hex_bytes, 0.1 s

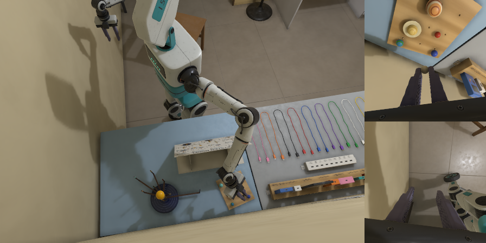R -516 1094 1108, 0 100 0, 100 0 5, 52. L 275 1287 112, 48 82 -32, 56 0 83, 16. Base. Camera 1395, -5 91 41, 100 5 0

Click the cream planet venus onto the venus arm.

80080080080080080098B80A76B6F98EC7FA95BFFF800800800
